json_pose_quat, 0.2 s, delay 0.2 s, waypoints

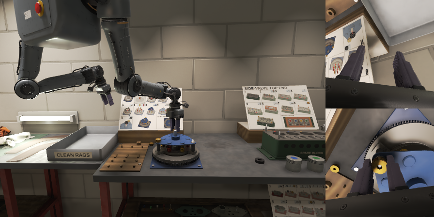R 470 -236 117, 0 0 -100, -19 -98 0, 27. L 366 199 259, 32 -5 -95, 14 99 0, 52. Base. Camera -397 -722 419, 82 54 -18, 55 -84 -2
{"right": {"position": [0.470, -0.236, 0.117], "rotation": [0.001, 0.995, -0.096, -0.001], "gripper": 0.027}, "left": {"position": [0.366, 0.199, 0.259], "rotation": [0.165, 0.070, 0.984, -0.013], "gripper": 0.052}, "base": [0.000, 0.000, 0.000]}

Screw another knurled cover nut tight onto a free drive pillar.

{"right": {"position": [0.471, -0.236, 0.117], "rotation": [0.001, 0.992, -0.123, 0.000], "gripper": 0.036}, "left": {"position": [0.365, 0.198, 0.260]}, "base": [0.000, 0.000, 0.001]}
